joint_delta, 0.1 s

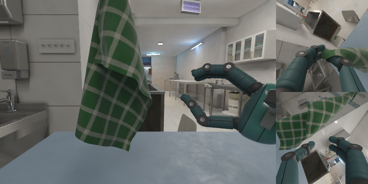R joints 30 63 -44 122 88 22 -4, 473 -115 1085, 67 69 29, 12 -48 87, 34, tips 0 -26 146, 12 25 147, -12 25 147. L joints 107 42 -38 93 47 -104 82, 559 80 1399, 89 -2 -46, -42 -44 -80, 0, tips 0 7 146, 12 -1 147, -12 -4 146. Torso joints 489. Base. Head 0 7. Camera 200 0 1109, 99 0 -12, 0 -100 0

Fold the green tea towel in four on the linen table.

R502501489490427520477501t500500500i500500500m500500500 L517488486491482475523500t500473484i500520488m500520490 B500500500 E499500
